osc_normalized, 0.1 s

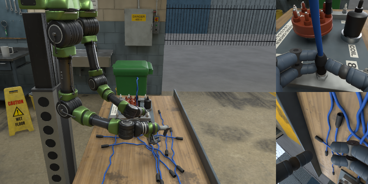R 547 -261 128, 59 44 -68, -76 2 -65, 26, tips 0 -22 129, 12 21 130, -12 21 131. L 413 147 82, -13 91 -40, 99 9 -10, 9, tips 0 12 126, 12 -15 130, -12 -14 131. Base. Camera 410 -1196 750, 1 93 -36, 100 0 1

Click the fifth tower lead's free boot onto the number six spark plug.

[0.000, 0.000, 0.000, 0.000, 0.000, 0.000, 0.59, 0.000, 0.000, 0.000, 0.000, 0.000, 0.000, 0.000, 0.000, 0.000, 0.000, 0.000, 0.000, 0.000, 0.000, 0.000, 0.85, 0.000, 0.023, 0.010, 0.000, -0.023, 0.007, 0.000, -0.022, 0.007, 0.000, 0.000, 0.000]
